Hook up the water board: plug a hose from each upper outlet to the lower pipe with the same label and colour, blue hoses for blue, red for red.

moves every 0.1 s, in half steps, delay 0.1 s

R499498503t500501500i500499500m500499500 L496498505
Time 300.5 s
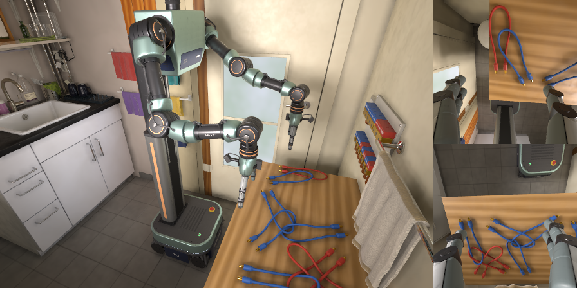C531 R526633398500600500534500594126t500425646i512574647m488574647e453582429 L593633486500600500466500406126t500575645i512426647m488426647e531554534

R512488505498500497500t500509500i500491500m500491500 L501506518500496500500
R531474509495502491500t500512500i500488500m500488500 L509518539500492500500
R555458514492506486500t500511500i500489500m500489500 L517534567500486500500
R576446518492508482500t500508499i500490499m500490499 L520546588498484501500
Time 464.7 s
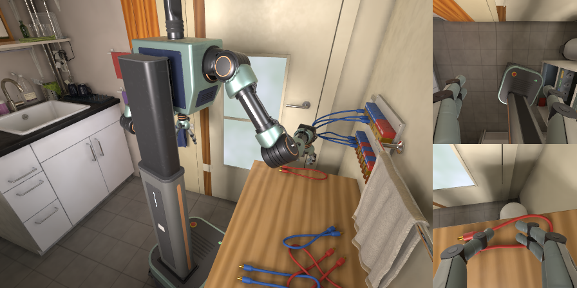C531 R613666488522590537588498452036t500473645i512526647m488526647e552598405 L449670556500600500592500460126t500575645i512426647m488426647e397611496

R478508557491560528500
R482504560489560525500
R483498561487560522500
R479492566486562520500
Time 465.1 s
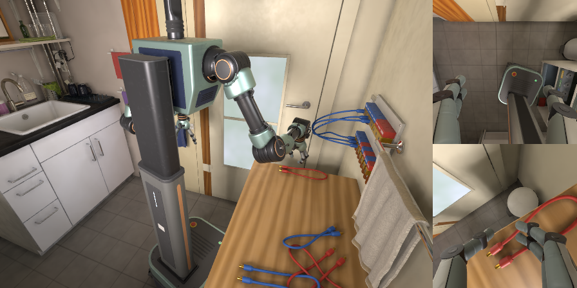C531 R608668501514596523555511417036t500473645i512526647m488526647e548609430 L449670556500600500592500460126t500575645i512426647m488426647e397611496

R475486568485562518500
R473480567487562517500
R472478566487558517500
R473478560489552516500
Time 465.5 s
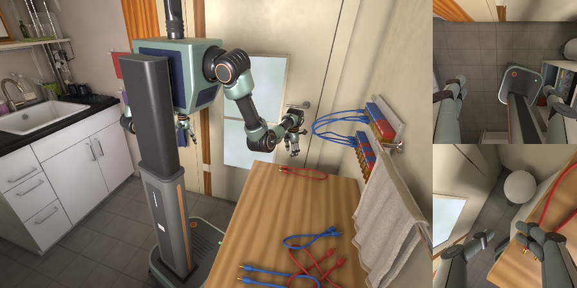C531 R603666515507599508513507401036t500473645i512526647m488526647e546609453 L449670556500600500592500460126t500575645i512426647m488426647e397611496

R475480552490544515500
R479486538494534513500
R485490525496522509500
R493496509499510505500
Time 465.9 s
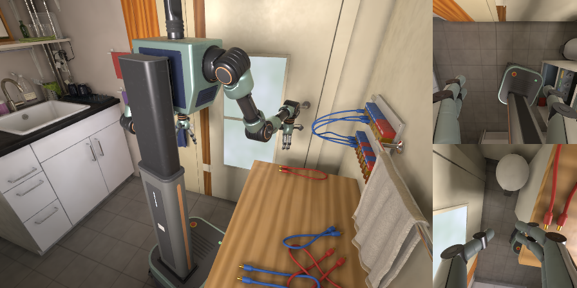C531 R598663525498600501483501401036t500473645i512526647m488526647e547606465 L449671557500600500592500460126t500575645i512426647m488426647e397611496

hold
R501498497
hold
hold
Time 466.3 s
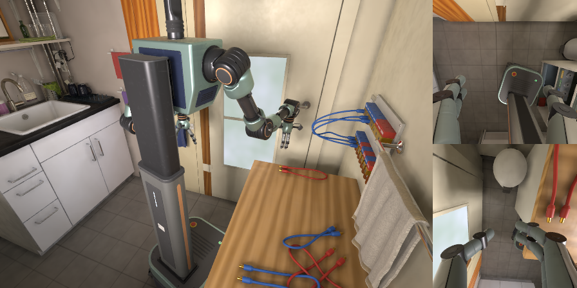C531 R598663525496600501481500402036t500473645i512526647m488526647e547605465 L449670556500600500592500460126t500575645i512426647m488426647e397611496

hold
R500498500
hold
R501500497
hold
R499498498
B499500500
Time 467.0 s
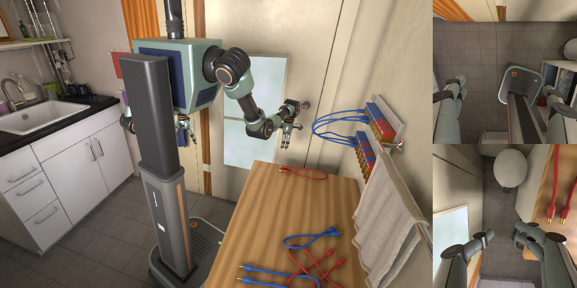C531 R598663525497600501481500402036t500473645i512526647m488526647e547605465 L449670556500600500592500460126t500575645i512426647m488426647e397611496

B492498498
B478494494
B462490490
B450488487
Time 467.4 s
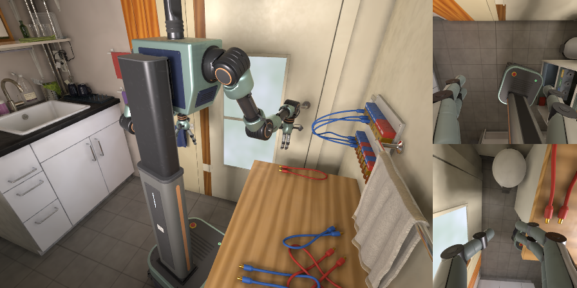C531 R597663523496600500480499402036t500473645i512526647m488526647e546605461 L448671554500600500591500459126t500575645i512426647m488426647e395611493

B443486486
B442486486
B449487487
B462491489
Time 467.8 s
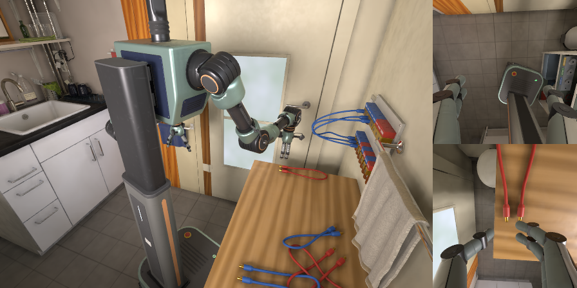C531 R589662494497600501477500403036t500473645i512526647m488526647e536606436 L441670532500600501590500456126t500575645i512426647m488426647e387611474

B475494493
hold
hold
hold
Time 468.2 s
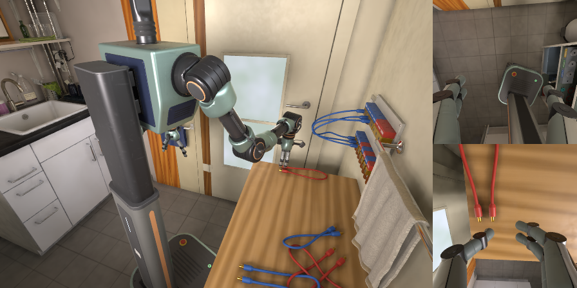C531 R585662480497600501475501403036t500473645i512526647m488526647e531605424 L438670521500600501589500454126t500575645i512426647m488426647e383611465

hold
hold
hold
R506504499 L498498497 B500500500
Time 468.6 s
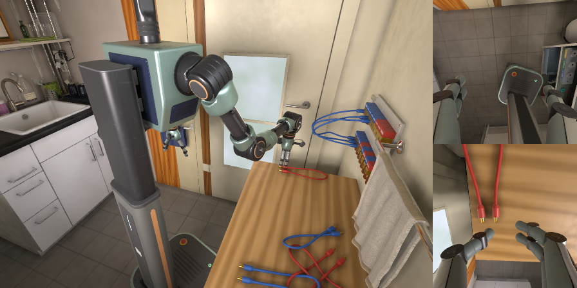C531 R586663482497600501475500403036t500473645i512526647m488526647e531605425 L439671523500600500589500454126t500575645i512426647m488426647e383611466

R518516508
R528522511
R528524509
R525520504
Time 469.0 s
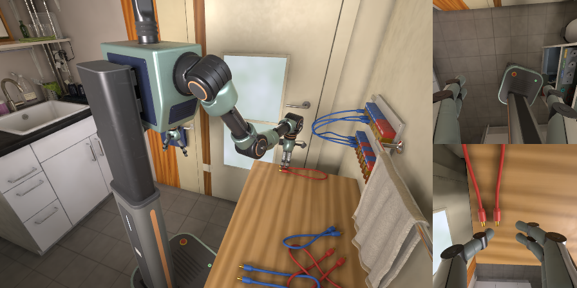C531 R589666483496600501475500403036t500473645i512526647m488526647e534603427 L439671523500600500589500454126t500575645i512426647m488426647e383611466

R517512501
R507504500
R502500499
hold
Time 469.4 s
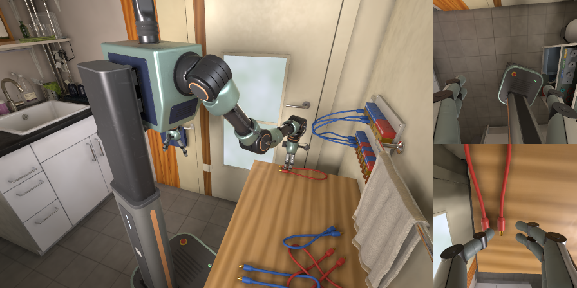C531 R593669484497600501475500403036t500473645i512526647m488526647e537600430 L439670523500600500589500454126t500575645i512426647m488426647e383611466

hold
R500516504501504502500t500503500i500497500m500497500
R501534509502510503500t500505499i500495499m500495499
R502546511503512505500t500502500i500498500m500498500
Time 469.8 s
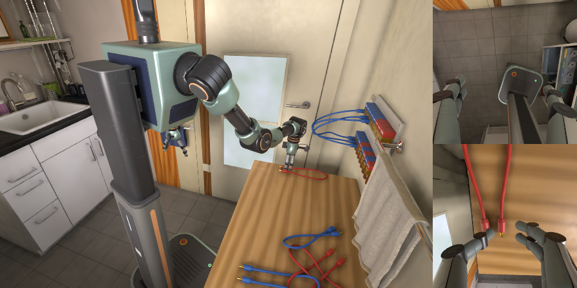C531 R593672485496600501473500404033t500474645i512525647m488525647e537600430 L439671523500600500589500454126t500575645i512426647m488426647e383611466

R502546508502508503500t500506499i500495499m500494499
R502536503501504502500t500499500i500501500m500501500
R498524501i500501500m500501500
R496510498t500497501
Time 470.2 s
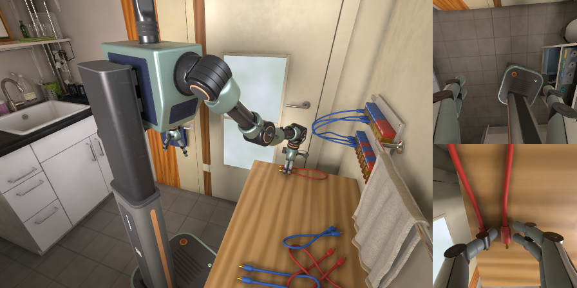C531 R594680486493600502468500405027t500478645i512522646m488521646e541595435 L439671523500600500589500454126t500575645i512426647m488426647e383611466

R496504498t500499501
hold
Ri500501501
Rt500504500i500498501m500496500
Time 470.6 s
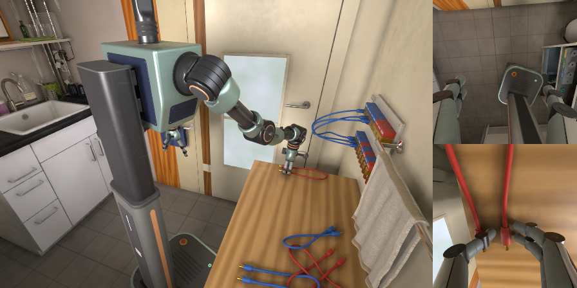C531 R594681486494600503468500405029t500476645i512522646m488523646e541594436 L439671523500600500589500454126t500575645i512426647m488426647e383611466

R496504498499498498500t500505500i500497501
R496504498499496498500t500505500m500495500 L499498498
R496504498499496498500t500505500i500496501m500495500
Rt500505500m500495500
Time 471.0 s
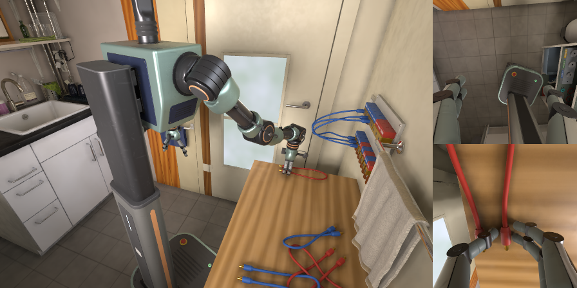C531 R594681486495600502469500405022t500481645i512522646m488519646e541595436 L438670523500600500589500454126t500575645i512426647m488426647e383611466

Rt500505500i500495500m500495500
Rt500505500i500495500m500495500
Rt500499500i500495500m500501500
Ri500495500m500500499
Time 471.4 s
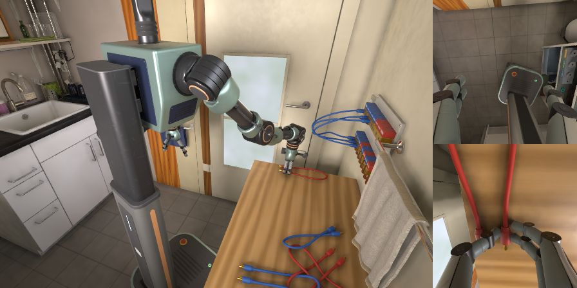C531 R594681487495600501470500405015t500485646i512518646m488516647e540595436 L438671523500600500589500454126t500575645i512426647m488426647e383611466

Rt500498500i500495500m500500499
hold
Ri500495500
Ri500495500
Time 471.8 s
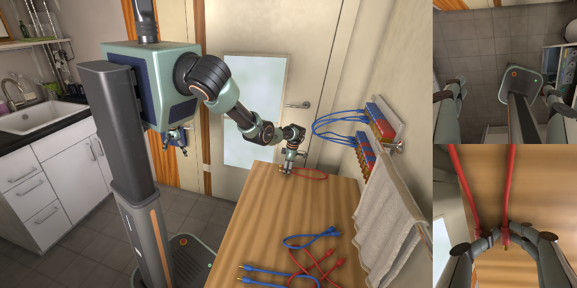C531 R594681486495600501470500405015t500484646i512515646m488517647e540595436 L438670523500600500589500454126t500575645i512426647m488426647e383611466

hold
Rt500501500i500499500
Rt500515494i500490496m500489496
Rt500527486i500480491m500479491
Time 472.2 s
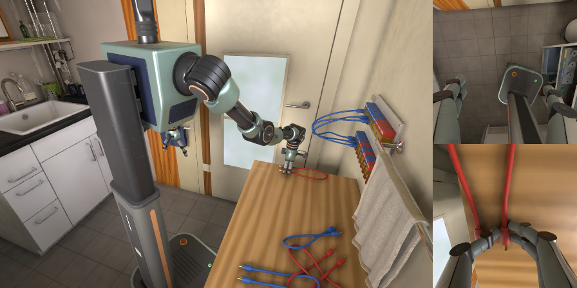C531 R594681486495600501470500405015t500484646i512514646m488517647e540595436 L438670523500600500589500454126t500575645i512426647m488426647e383611466

Rt500534478i500473486m500472486
R496498498i500473486
R496488498
R501472497
